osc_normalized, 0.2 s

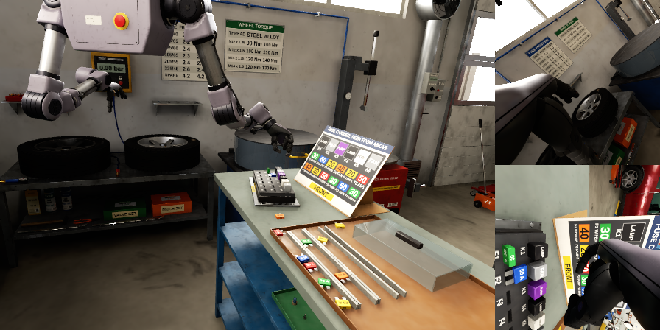R 349 -534 152, -70 -31 -64, 60 -74 -30, 20, tips 16 22 108, 23 71 109, 5 43 74, -11 40 66, -27 38 59. L 408 288 310, 47 8 -88, -88 10 -46, 96, tips 15 12 123, 26 -105 124, 5 -106 125, -16 -106 122, -40 -102 103. Base. Camera -1001 -590 508, 94 15 -29, 18 -98 5

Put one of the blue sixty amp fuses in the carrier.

[-0.005, 0.052, -0.034, -0.074, -0.180, -0.327, 0.71, 0.001, 0.023, -0.005, -0.004, -0.019, -0.001, 0.000, 0.003, -0.008, 0.000, 0.000, 0.000, 0.001, -0.002, -0.006, 0.000, 0.000, 0.000, 0.000, 0.000, 0.000, -1.00, 0.000, 0.000, 0.000, 0.000, 0.000, 0.000, 0.000, 0.000, 0.000, 0.000, 0.000, 0.000, 0.000, 0.000, 0.000, 0.000, 0.000, 0.000]
